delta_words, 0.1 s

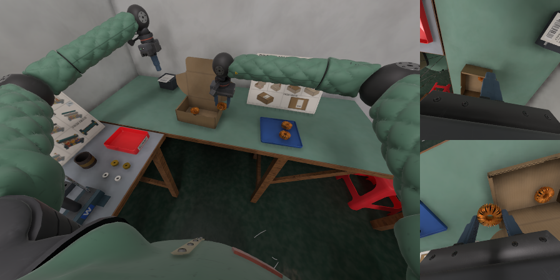R 65 426 632, 6 99 16, -95 1 32, 51. L -279 309 795, 17 98 -6, 30 0 95, 0. Base. Camera 549, 0 75 66, 100 0 0

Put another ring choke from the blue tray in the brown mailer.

R left 41 down 1 away 34 tipaway 0 close 10 L right 0 open 1 B500500500
